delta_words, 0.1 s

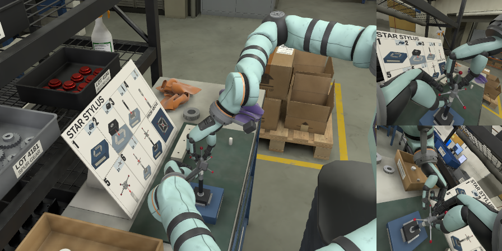R 23 599 681, 1 100 0, -99 1 -17, 2, tips 11 32 104, 21 49 106, 6 44 104. L 0 617 653, 59 57 57, 70 0 -72, 7, tips 12 -25 105, 13 -53 106, 5 -37 62. Base. Camera 1649, -1 59 81, 100 2 0

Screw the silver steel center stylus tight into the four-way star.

R left 1 down 1 near 1 cw 23 close 2t502504499i499497499m500499500 L right 0 open 1t500500500i500500500m500500500 B500500500
